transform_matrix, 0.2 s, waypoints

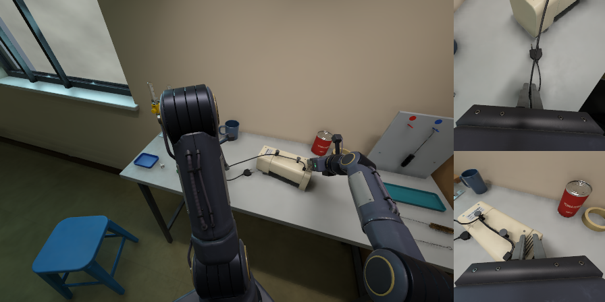R 568 394 965, 22 72 -66, 96 -29 0, 14. L 259 571 916, 44 -1 -90, -22 -97 -9, 3. Camera 9 76 1509, 34 66 -67, 89 -46 0
right matrix: 0.193 0.956 0.221 0.568 0.631 -0.293 0.718 0.394 0.752 0.001 -0.659 0.965; gripper: 0.014
left matrix: 0.873 -0.217 0.436 0.259 -0.235 -0.972 -0.015 0.571 0.427 -0.089 -0.900 0.916; gripper: 0.003

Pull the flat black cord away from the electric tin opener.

right matrix: 0.201 0.954 0.221 0.566 0.640 -0.299 0.708 0.393 0.741 0.000 -0.671 0.952
left matrix: 0.906 0.009 0.423 0.248 -0.017 -0.998 0.057 0.502 0.423 -0.059 -0.904 0.888; gripper: 0.004
